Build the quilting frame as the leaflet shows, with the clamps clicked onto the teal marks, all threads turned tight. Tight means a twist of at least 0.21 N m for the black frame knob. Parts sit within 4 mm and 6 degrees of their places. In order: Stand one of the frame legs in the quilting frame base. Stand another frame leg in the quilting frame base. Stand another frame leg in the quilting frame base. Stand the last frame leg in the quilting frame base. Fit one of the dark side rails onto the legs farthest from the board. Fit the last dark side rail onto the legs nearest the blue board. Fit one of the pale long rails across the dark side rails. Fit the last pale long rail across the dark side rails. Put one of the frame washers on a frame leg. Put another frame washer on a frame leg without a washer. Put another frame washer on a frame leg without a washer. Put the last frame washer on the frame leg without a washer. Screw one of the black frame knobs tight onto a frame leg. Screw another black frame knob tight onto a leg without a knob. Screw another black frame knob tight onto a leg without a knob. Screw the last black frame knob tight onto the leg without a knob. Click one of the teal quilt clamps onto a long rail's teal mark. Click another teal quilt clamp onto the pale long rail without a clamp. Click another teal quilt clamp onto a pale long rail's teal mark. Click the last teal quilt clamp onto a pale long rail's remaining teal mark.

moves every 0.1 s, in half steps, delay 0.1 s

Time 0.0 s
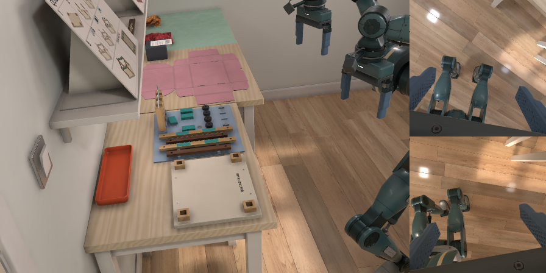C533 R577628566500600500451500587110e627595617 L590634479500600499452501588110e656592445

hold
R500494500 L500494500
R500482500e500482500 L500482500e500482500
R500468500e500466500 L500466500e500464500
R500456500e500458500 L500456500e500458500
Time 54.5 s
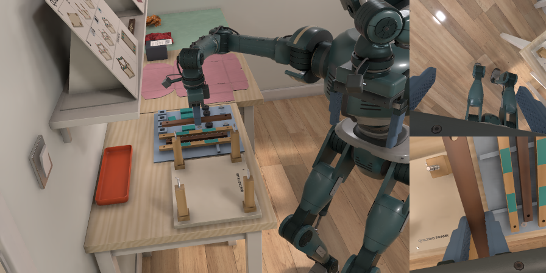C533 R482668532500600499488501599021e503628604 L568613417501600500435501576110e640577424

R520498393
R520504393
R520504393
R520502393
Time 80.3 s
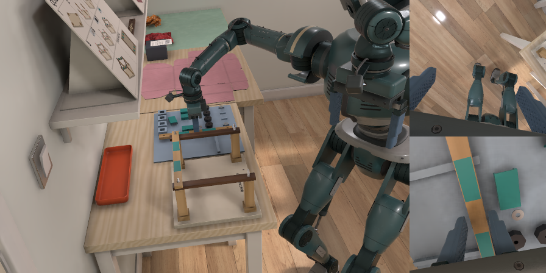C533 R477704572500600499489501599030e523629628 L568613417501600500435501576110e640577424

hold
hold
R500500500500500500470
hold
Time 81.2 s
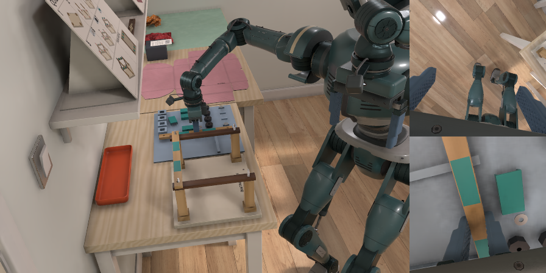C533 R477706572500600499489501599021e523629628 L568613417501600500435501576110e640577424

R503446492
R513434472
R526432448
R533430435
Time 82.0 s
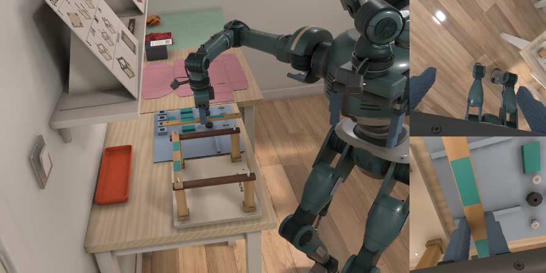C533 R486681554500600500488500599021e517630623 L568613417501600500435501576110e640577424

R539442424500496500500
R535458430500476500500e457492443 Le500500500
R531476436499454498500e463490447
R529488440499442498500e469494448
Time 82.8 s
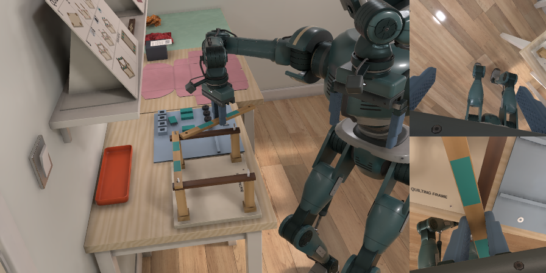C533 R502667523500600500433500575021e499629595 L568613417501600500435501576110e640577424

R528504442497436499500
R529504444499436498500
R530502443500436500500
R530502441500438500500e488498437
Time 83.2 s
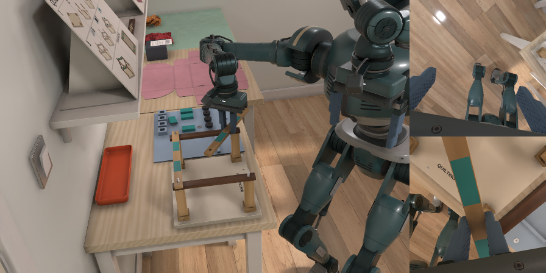C533 R508668511501600500406501534021e495630582 L568613417501600500435501576110e640577424

R527502445500440500500e491496440
R521502457498450501500e495496453
R515502471498466501500
R508500485500484500500
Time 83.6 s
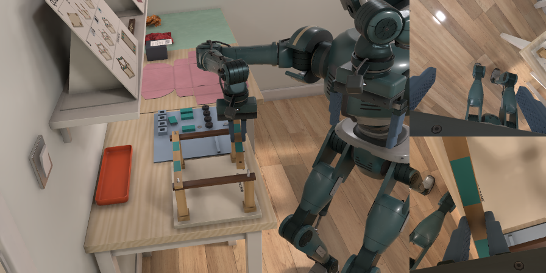C533 R514668501500600500400500496021e494629572 L568613417501600500435501576110e640577424

hold
R500500500500500500500
hold
hold
R500504500
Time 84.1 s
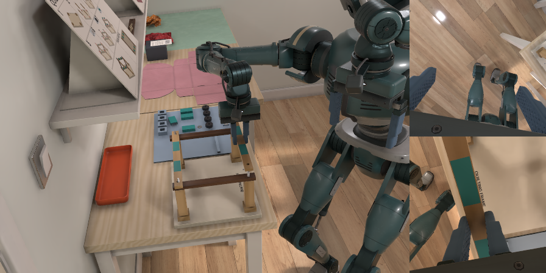C533 R515668499500600500401500489021e494629570 L568613417501600500435501576110e640577424

R500508500
R500512500
R500512500
R500510500
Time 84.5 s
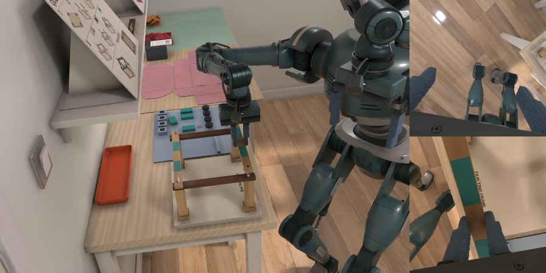C533 R515670499500600500401500489021e494630570 L568613417501600500435501576110e640577424

R500510500
R500512500
R500512500
R500510500
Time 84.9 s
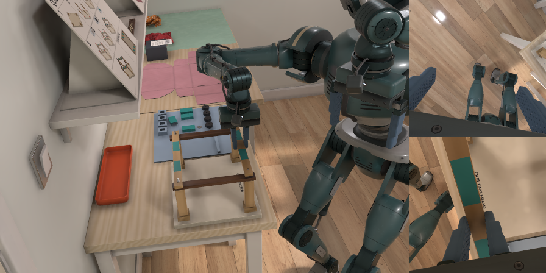C533 R515673499500600500401500489021e494632570 L568613417501600500435501576110e640577424

R500510500
R500512500
R501512502
R501510502
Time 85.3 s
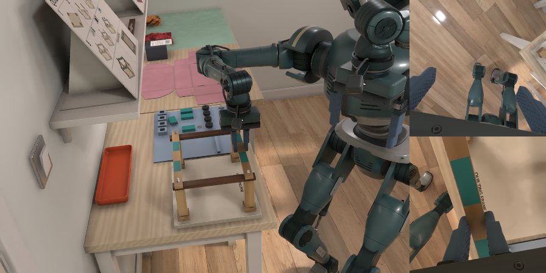C533 R515676499500600500401500489021e494633571 L568613417501600500435501576110e640577424

R500504500
R500500500
hold
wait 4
R500500500500500500510
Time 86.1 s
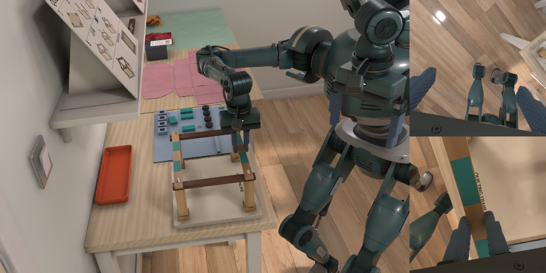C533 R515676499500600499401500489021e494633571 L568613417501600500435501576110e640577424

R500500500500498500507
hold
R500500500500500500500
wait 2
R500492500
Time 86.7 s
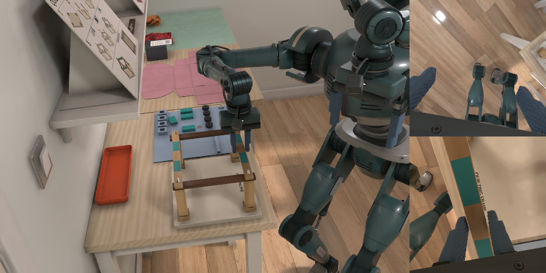C533 R515676499500600499401500488028e494633571 L568613417501600500435501576110e640577424

R500470500
R499454512
R496456542
R495468573
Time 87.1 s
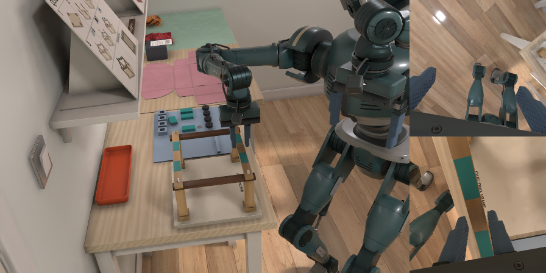C533 R515670500500600499401500488028e494630571 L568613417501600500435501576110e640577424

R495484591
R494496598
R492502599
R492506599
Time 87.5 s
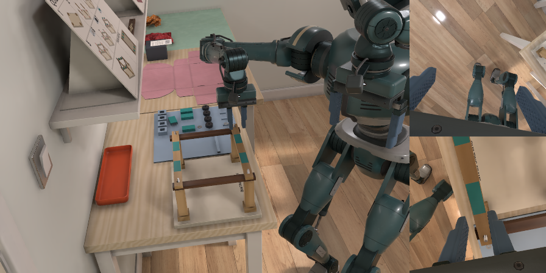C533 R513666521500600499401500488028e499630596 L568613417501600500435501576110e640577424

R494514598
R494526594
R494542585
R495558578
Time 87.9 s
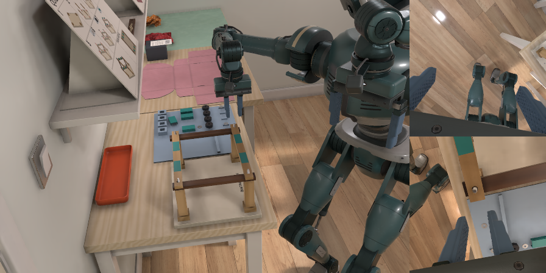C533 R511669540500600499401500488028e510630614 L568613417501600500435501576110e640577424

R496570571
R495574564
R494574563e564486545
R495568558e554490534
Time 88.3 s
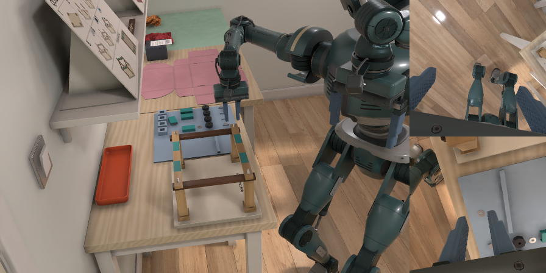C533 R510686557500600499401500488028e530627632 L568613417501600500435501576110e640577424

R497552546
R499534529
R500516513
hold
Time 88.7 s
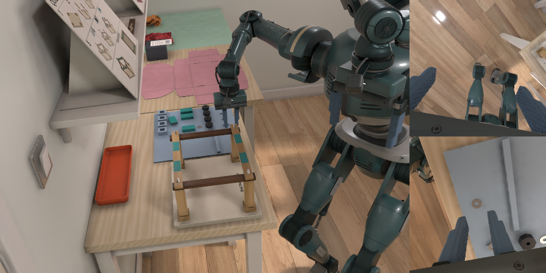C533 R510696566500600499401500488028e536625636 L568613417501600500435501576110e640577424

R500500500
hold
R499504498
R500520491
R503532488
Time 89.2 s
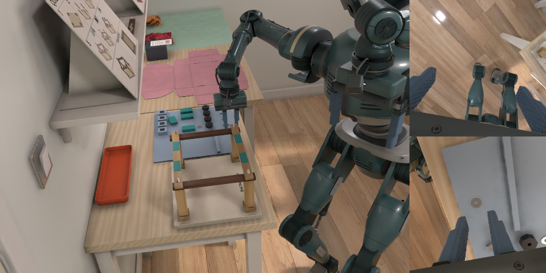C533 R510698565500600499401500488028e534625635 L568613417501600500435501576110e640577424

R502532490
R499526494
R499522498
R499522498
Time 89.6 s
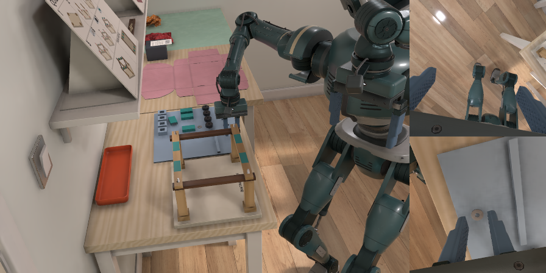C533 R510704564500600499401500488028e531626633 L568613417501600500435501576110e640577424

R502522499
R500518500
R500508500
hold
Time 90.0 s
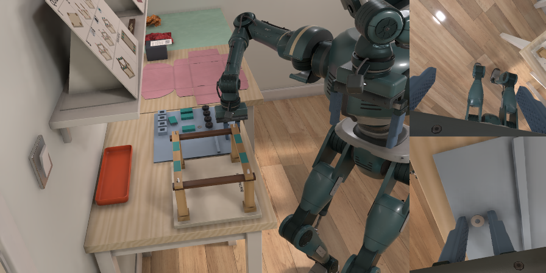C533 R510707563500600499401500488028e530626632 L568613417501600500435501576110e640577424

hold
hold
R500506500500500500486
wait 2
R498506501
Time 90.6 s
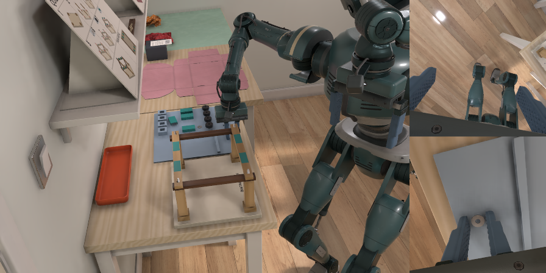C533 R510707563500600499401500488019e530626632 L568613417501600500435501576110e640577424

hold
hold
R496478497
R494450492
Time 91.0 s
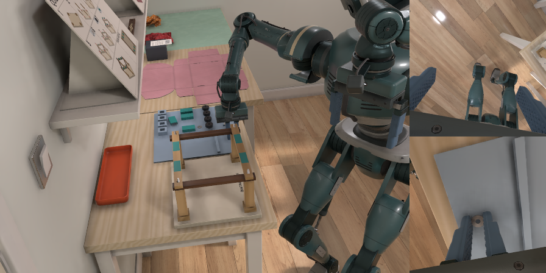C533 R510707563501600499401501488016e530626632 L568613417501600500435501576110e640577424

R490426474
R484414457
R479412446
R477412442
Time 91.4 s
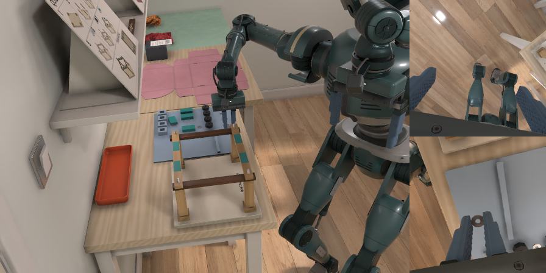C533 R507687555500600499401500488016e525628629 L568613417501600500435501576110e640577424

R476410441
R477412438
R473424429
R467440418e431496411 Le501500502
